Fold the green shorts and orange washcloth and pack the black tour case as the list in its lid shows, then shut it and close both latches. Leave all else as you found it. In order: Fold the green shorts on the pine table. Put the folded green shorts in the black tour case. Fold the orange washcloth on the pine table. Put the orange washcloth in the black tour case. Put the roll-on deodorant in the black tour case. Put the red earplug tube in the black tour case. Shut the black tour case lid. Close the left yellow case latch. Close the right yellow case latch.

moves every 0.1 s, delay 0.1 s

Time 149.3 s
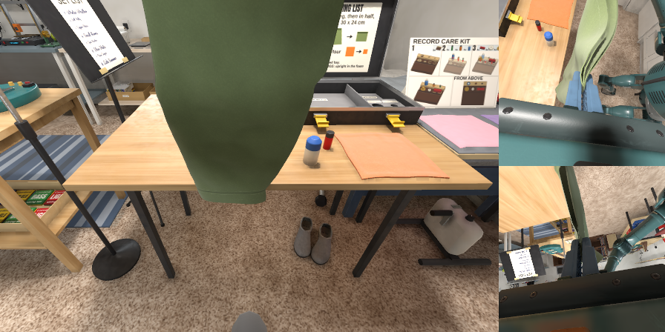C538 R527494344429571500501500400004e587511299 L471494343571571500500499400004e412511297 E500538

hold
hold
hold
hold
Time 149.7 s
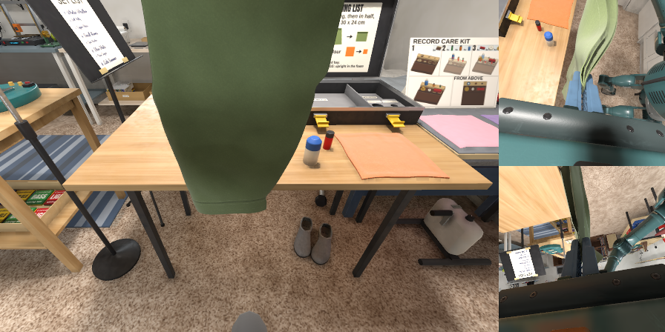C538 R527494344429571500501500400004e587511299 L471494343571571500500499400004e412511297 E500538

hold
hold
hold
hold
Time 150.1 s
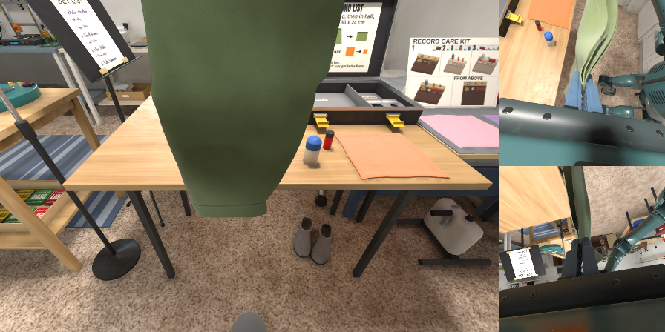C538 R527494344429571500501500400004e587511299 L471494343571571500500499400004e412511297 E500538

hold
R500503500 L500503500
R500508500 L500507500
R500513500 L500513500
